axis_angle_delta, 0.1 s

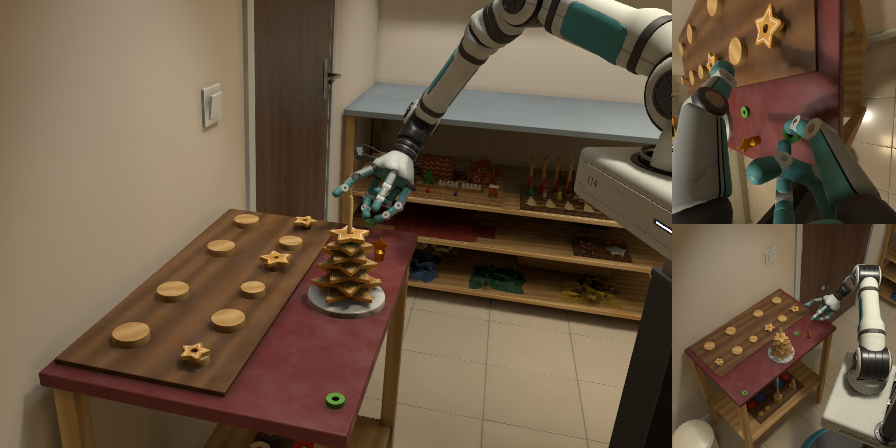R 405 -493 52, 50 42 -75, -85 6 -53, 70, tips 0 -93 146, 14 -4 148, -12 -17 93, -9 13 147, -86 -28 147. Base. Camera 684 790 566, -14 -91 -38, -99 14 4

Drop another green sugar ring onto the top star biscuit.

position: 0.1 0.1 0.7; rotation: 0.12 0.07 0.99 0.5; gripper: 5.5; index: -0.8 0.5 -0.4; middle: 0.0 0.0 0.0; ring: 0.5 -0.5 -0.3; little: 0.0 0.0 0.0
